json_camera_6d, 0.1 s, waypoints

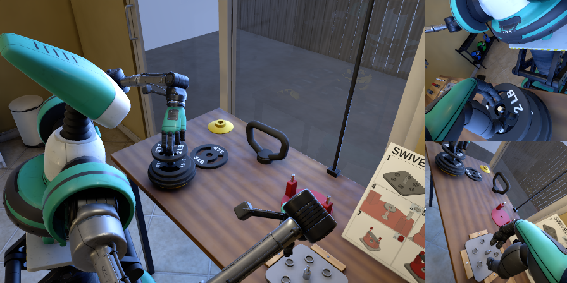R 155 212 717, 2 82 57, 19 -56 80, 24, tips 15 27 124, 23 66 125, 6 67 125, -10 40 66, -21 39 59. L -140 20 1160, 0 83 56, 8 -56 83, 29, tips 15 -25 124, 25 -70 126, 6 -68 125, -10 -43 55, -22 -42 50. Base. Camera 803, -3 -83 -56
{"right": {"position": [0.155, 0.212, 0.717], "rotation": [-0.982, -0.087, 0.167, 0.187, -0.563, 0.805], "gripper": 0.024, "thumb": [0.015, 0.027, 0.124], "index": [0.023, 0.066, 0.125], "middle": [0.006, 0.067, 0.125], "ring": [-0.010, 0.040, 0.066], "little": [-0.021, 0.039, 0.059]}, "left": {"position": [-0.140, 0.020, 1.160], "rotation": [-0.997, -0.047, 0.069, 0.083, -0.556, 0.827], "gripper": 0.029, "thumb": [0.015, -0.025, 0.124], "index": [0.025, -0.070, 0.126], "middle": [0.006, -0.068, 0.125], "ring": [-0.010, -0.043, 0.055], "little": [-0.022, -0.042, 0.050]}, "base": [0.000, 0.000, 0.000]}

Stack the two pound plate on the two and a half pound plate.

{"right": {"position": [0.155, 0.212, 0.717], "rotation": [-0.982, -0.087, 0.168, 0.187, -0.564, 0.805], "gripper": 0.024, "thumb": [0.015, 0.028, 0.124], "index": [0.023, 0.066, 0.125], "middle": [0.006, 0.066, 0.125], "ring": [-0.010, 0.040, 0.065], "little": [-0.021, 0.039, 0.059]}, "left": {"position": [-0.140, 0.049, 1.178], "rotation": [-0.996, -0.023, 0.085, 0.083, -0.573, 0.815], "gripper": 0.015, "thumb": [0.019, -0.062, 0.109], "index": [0.021, -0.049, 0.118], "middle": [0.005, -0.051, 0.117], "ring": [-0.010, -0.043, 0.056], "little": [-0.021, -0.042, 0.050]}, "base": [0.000, 0.000, -0.001]}
